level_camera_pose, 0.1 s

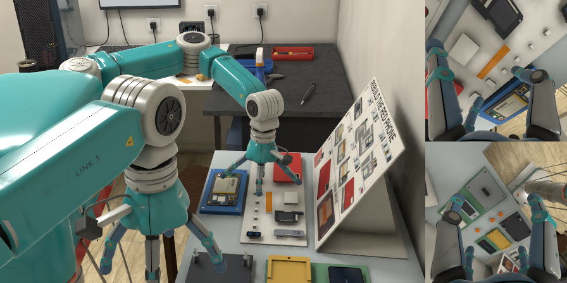R -83 402 456, 0 100 0, 2 0 100, 126, tips 0 -73 123, 72 0 123, 0 72 123, -72 0 123. L 91 632 1011, -5 100 1, -16 0 -99, 71, tips 0 42 123, 96 0 109, 0 -42 123, -96 0 109. Base. Camera 687, -2 45 89, 100 5 0
R479600364500600500502500600126t500500500i500500500m500500500r500500500 L523658503495600501484500401071t500500500i500500500m500500500r500500500 B500500500

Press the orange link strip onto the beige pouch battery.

L523658503495600501484500401086t500511500i501500499m500490500r499500499
